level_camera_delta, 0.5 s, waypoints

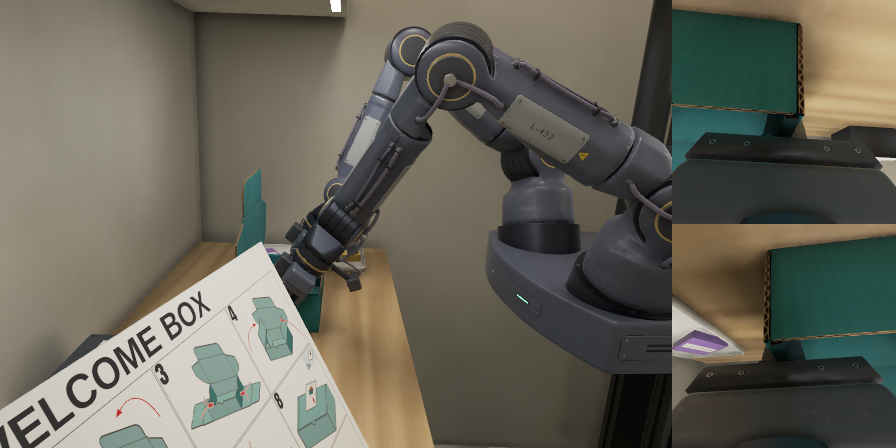R -106 393 1028, -58 81 1, -2 0 -100, 9. L -110 392 818, -59 81 1, -2 0 -100, 9. Base. Camera 1222, 1 26 97, 100 -4 0

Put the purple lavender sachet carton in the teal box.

R506477500500500501515 L506478501500500500515 B500500500
